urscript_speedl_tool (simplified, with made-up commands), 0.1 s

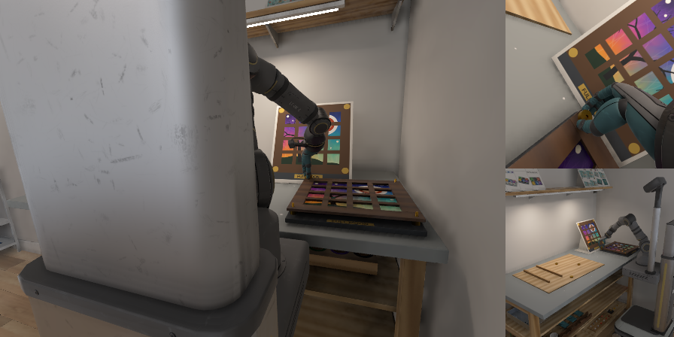R 178 224 849, 0 100 0, 4 0 100, 17, tips 13 23 104, 18 52 106, 4 54 105. Base. Camera 273, -1 22 98, 100 6 0

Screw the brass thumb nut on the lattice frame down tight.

speedl(in_tool([-0.004, 0.002, 0.005, 0.05, 0.02, 1.45]), a=5)
rq_move(250)
set_thumb([0.000, 0.000, 0.000])
set_index([0.000, 0.000, 0.000])
set_middle([0.000, 0.000, 0.000])
set_base([0.000, 0.000, 0.00])
